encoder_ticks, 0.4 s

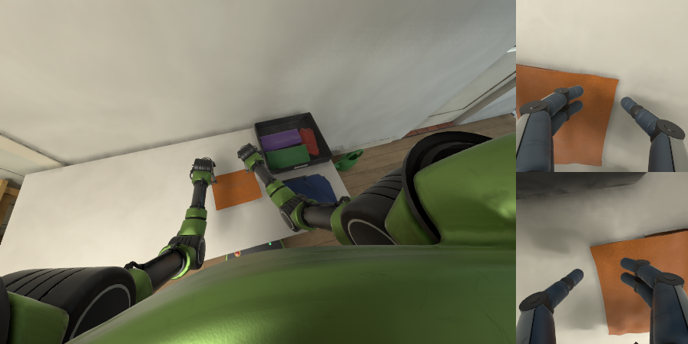R joints -18 11 74 -16 -50 -154, 572 -84 61, -4 0 -100, -100 4 4, 52, tips 0 -35 145, 12 34 147, -12 34 147. L joints -13 7 80 -14 -51 -158, 554 128 60, -4 0 -100, 100 6 -4, 52, tips 0 36 146, 12 -34 147, -12 -34 147. Torso joints 771. Base. Camera 94 -16 955, 42 -12 -90, -26 -97 0
1843,2177,2892,1867,1475,300,52,0,-35,145,12,34,147,-12,34,147,1895,2127,2955,1892,1467,253,52,0,36,146,12,-34,147,-12,-34,147,771,0,0,2048

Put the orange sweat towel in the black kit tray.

1808,2072,3016,1866,1451,306,52,0,-35,145,12,34,146,-12,34,147,1863,2036,3056,1887,1454,267,53,0,36,145,12,-34,147,-12,-34,146,771,0,0,2048
